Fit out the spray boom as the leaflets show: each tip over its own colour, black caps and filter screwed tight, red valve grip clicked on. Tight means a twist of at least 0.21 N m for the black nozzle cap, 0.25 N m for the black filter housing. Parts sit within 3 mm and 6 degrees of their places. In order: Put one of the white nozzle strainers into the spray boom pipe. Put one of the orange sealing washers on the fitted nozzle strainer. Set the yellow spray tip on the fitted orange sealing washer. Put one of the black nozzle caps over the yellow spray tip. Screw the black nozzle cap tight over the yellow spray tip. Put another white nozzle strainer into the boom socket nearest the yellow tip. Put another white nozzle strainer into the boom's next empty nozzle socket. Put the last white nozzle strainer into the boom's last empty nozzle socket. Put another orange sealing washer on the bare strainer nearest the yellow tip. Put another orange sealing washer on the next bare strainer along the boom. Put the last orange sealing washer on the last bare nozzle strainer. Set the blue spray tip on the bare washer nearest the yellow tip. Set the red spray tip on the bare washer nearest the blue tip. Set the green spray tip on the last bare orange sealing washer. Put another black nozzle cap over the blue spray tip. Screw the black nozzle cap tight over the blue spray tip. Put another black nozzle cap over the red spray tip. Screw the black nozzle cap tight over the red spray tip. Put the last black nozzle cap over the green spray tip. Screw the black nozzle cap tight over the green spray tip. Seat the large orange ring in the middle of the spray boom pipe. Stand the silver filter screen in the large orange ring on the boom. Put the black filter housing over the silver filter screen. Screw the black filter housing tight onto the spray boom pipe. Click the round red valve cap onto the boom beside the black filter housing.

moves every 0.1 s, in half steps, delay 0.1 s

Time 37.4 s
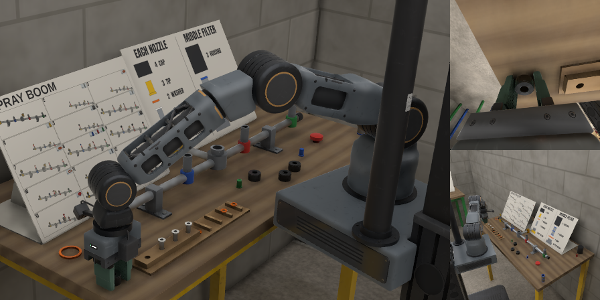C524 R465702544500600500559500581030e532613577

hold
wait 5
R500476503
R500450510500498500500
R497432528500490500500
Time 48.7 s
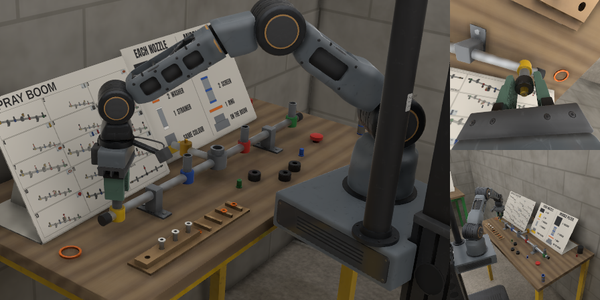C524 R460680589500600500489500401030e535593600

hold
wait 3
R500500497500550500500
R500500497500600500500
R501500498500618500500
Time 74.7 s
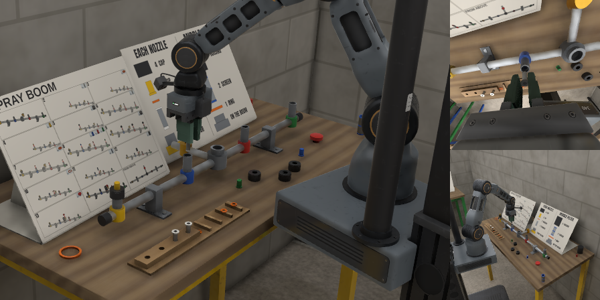C524 R494670636500600500559500581014e561570619

R500534500
R500534500
R500532500
R500518500
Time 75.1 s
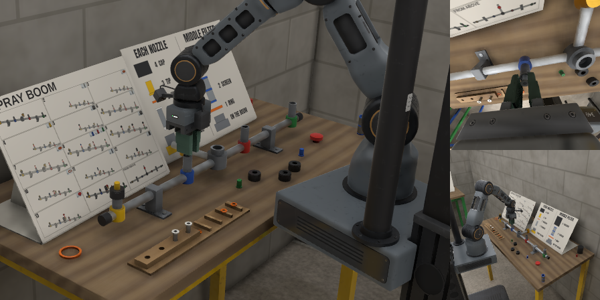C524 R494677636500600500559500581014e557573620

hold
hold
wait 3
R501502498500500500511
hold
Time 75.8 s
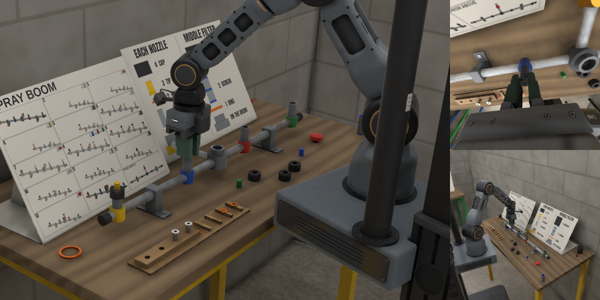C524 R494678636500600500559500581014e556574620

hold
R500502500
hold
hold
hold
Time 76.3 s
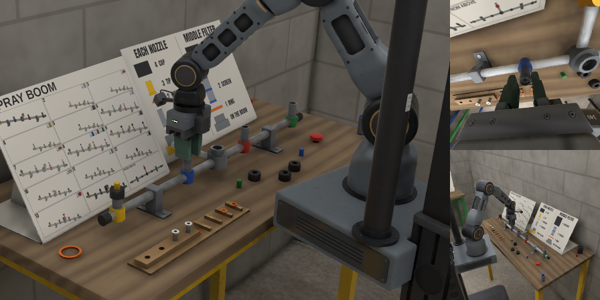C524 R494678636500600500559500581025e556574620

hold
R500478490500500500506
R498460476
R497476443
R496504415
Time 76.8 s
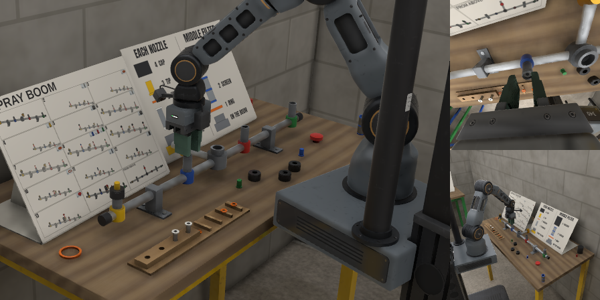C524 R494674634500600500559500581027e558572619

R494520401
R495522396
R495522399
R495522399
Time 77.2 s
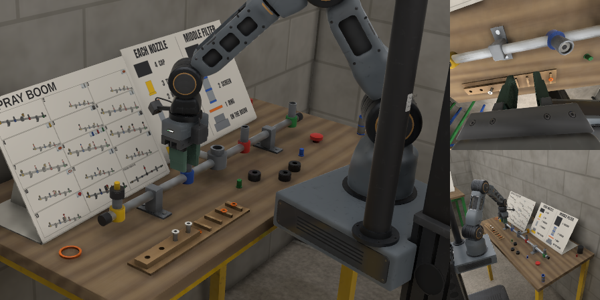C524 R493677614500600500559500581031e557572611

R495522399
R495522399
R495522399
R495526404
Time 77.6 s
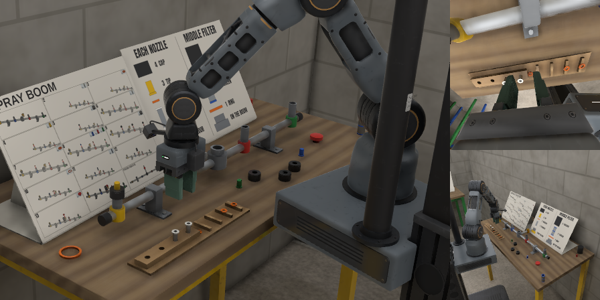C524 R492681592500600500559500581031e553575602

R496534432
R499540464
R500528487
hold
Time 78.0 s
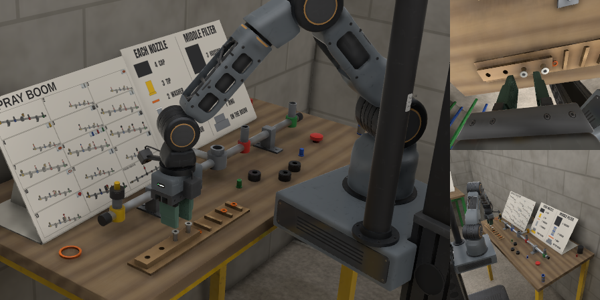C524 R491689576500600500559500581031e549580594

R500500500
hold
hold
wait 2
R500516503
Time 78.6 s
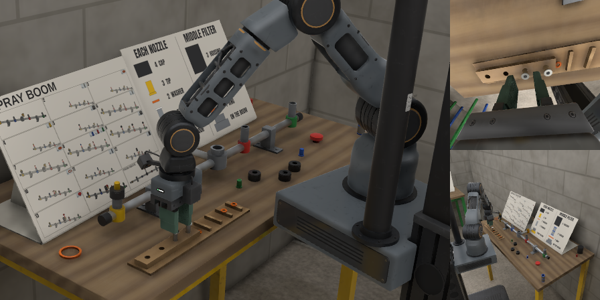C524 R491690576500600500559500581031e548580594

R500530503
R499522502
R500506500
hold
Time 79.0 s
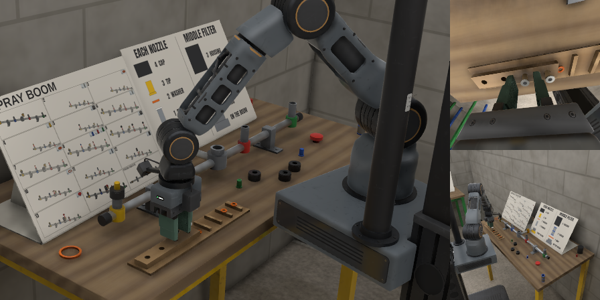C524 R491694576500600500559500581031e546582594

hold
hold
R500500500500500500480
hold
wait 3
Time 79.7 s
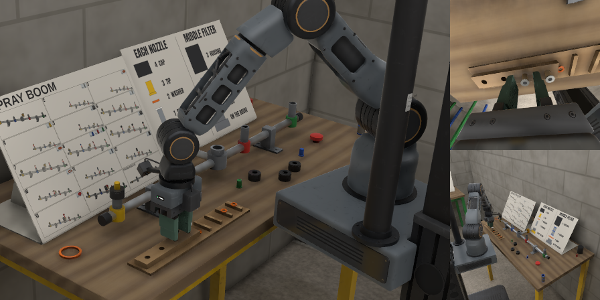C524 R491694576500600500559500581025e546582594

hold
hold
hold
R500500500500500500496
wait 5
R500474500
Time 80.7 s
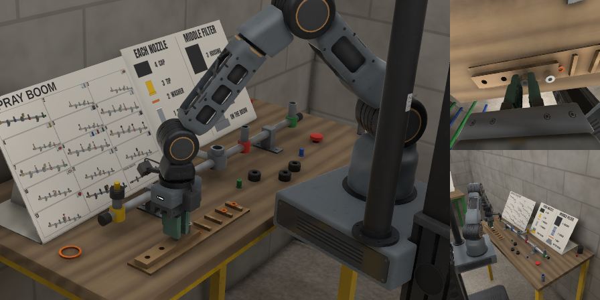C524 R491694576500600500559500581014e546582594

R502448504
R509438524
R517444550
R525460574
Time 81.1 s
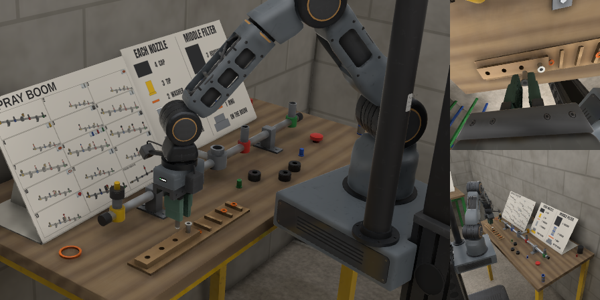C524 R492684580500600500559500581014e551578596

R533476590
R534484598
R535484601
R536484599
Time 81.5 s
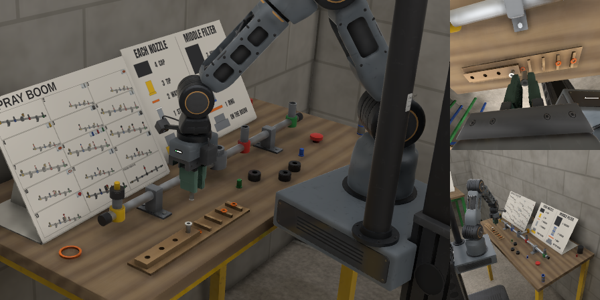C524 R499678599500600499559501581014e559571605

R534484598
R533484597
R534484598
R536484599
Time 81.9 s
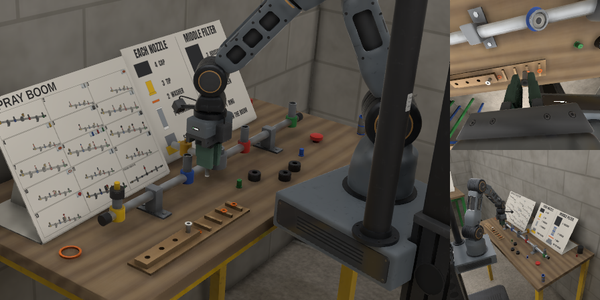C524 R506675620500600499559501581014e567567613

R534484598
R534486598
R533484600
R533484600
